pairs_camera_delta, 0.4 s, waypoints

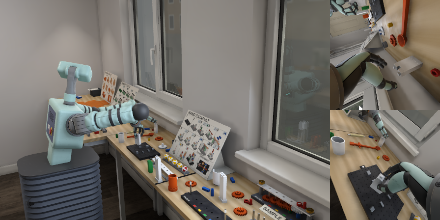R -175 167 2027, -16 91 38, 62 -21 76, 11, tips 13 28 104, 19 52 104, 3 52 102. L -82 76 2378, 83 42 36, -27 -25 93, 54, tips 12 -6 105, 18 -73 106, 4 -73 105. Base. Camera 816, -3 -96 -27

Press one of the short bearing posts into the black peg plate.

R: position x=+28 y=+17 z=-37 rotation rx=-0.1 ry=+15.9 rz=+4.8 grip=-11 thumb thumb_x=+0 thumb_y=+12 thumb_z=-4 index index_x=-1 index_y=-6 index_z=-2 middle middle_x=+1 middle_y=-5 middle_z=-2 | L: position x=+0 y=+0 z=+0 grip=+1 thumb thumb_x=+0 thumb_y=+1 thumb_z=+0 index index_x=+0 index_y=+0 index_z=+0 middle middle_x=+0 middle_y=+0 middle_z=+0 | base forward=+0 left=+0 turn_left=+0.0
